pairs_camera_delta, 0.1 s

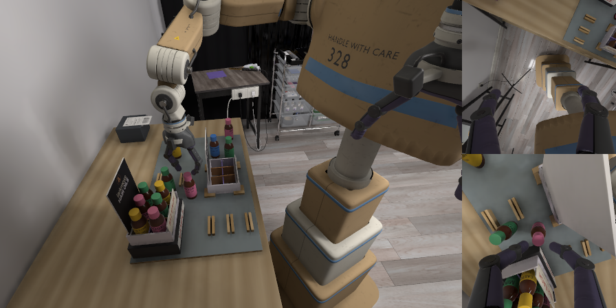R -135 45 685, 5 77 63, 94 19 -30, 34, tips 0 -25 146, 0 25 147. L 243 4 321, 5 78 63, -47 -54 70, 126, tips 0 75 146, 0 -74 147. Base. Camera 591, -4 -78 -63

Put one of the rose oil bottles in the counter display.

R: position x=+0 y=+2 z=+2 rotation rx=-0.2 ry=-0.2 rz=+0.1 grip=+1 thumb thumb_x=+0 thumb_y=+0 thumb_z=+0 index index_x=+0 index_y=+1 index_z=+0 | L: position x=+0 y=+0 z=+0 | base forward=+0 left=+0 turn_left=+0.0
